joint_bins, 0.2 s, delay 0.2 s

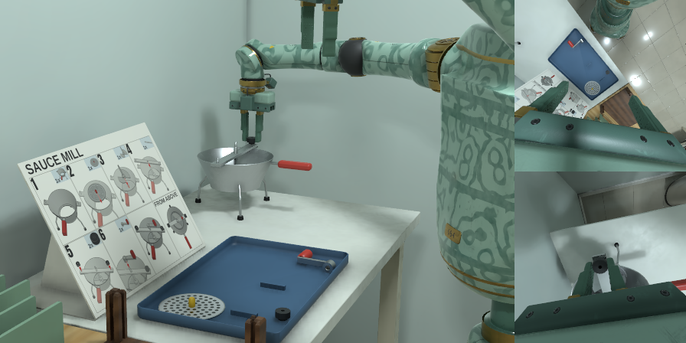R joints 84 77 -83 40 -121 103 55, 357 -738 162, 0 0 -100, -82 57 0, 25. L joints 138 1 -100 68 -89 122 -155, 411 -35 472, 0 0 -100, 0 100 0, 110. Torso joints 386. Base. Camera 841 1306 612, -23 -94 -25, -97 23 1

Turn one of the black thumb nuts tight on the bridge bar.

130 128 124 127 130 127 214 0 128 128 128 128 128 128 128 255 128 128 128 128
